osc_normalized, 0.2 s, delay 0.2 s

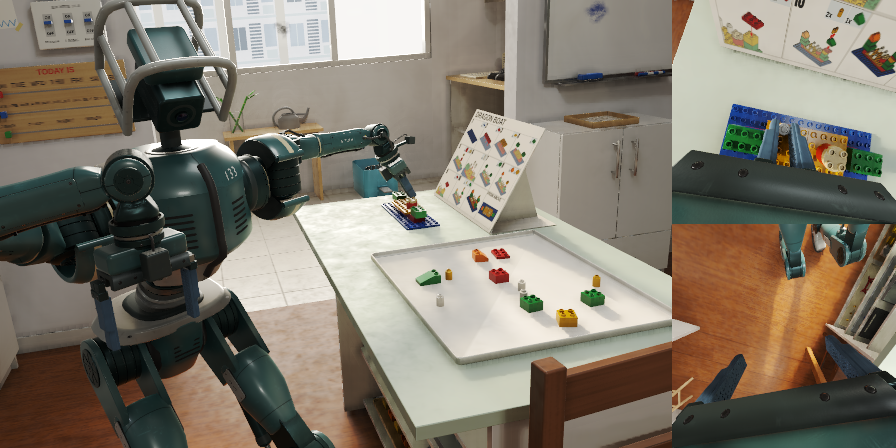R 343 -237 182, 0 0 -100, 0 100 0, 110. L -75 814 58, 25 40 -88, 85 -53 0, 15. Base. Camera 1091 -579 558, -70 65 -31, 69 72 -7

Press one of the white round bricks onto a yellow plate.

[0.000, 0.000, 0.000, 0.000, 0.000, 0.000, -1.00, 0.000, 0.000, -0.008, 0.000, 0.000, 0.000, 1.00, 0.000, 0.000, 0.000]
